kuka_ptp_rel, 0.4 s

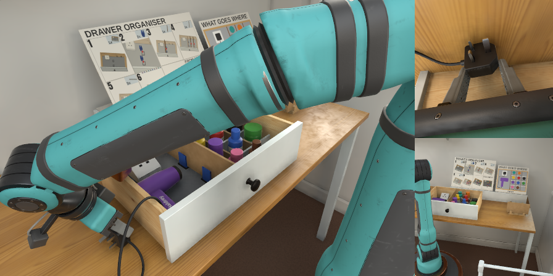R joints -67 -7 124 -23 77 127, 309 370 44, 27 -34 -90, 79 61 0, 48. Base. Camera -120 281 500, 82 -22 -53, -29 -96 -4

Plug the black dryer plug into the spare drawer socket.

PTP_REL {A1 0.05, A2 -0.47, A3 -1.01, A4 0.13, A5 1.45, A6 -0.69}
GRIP(44.6)
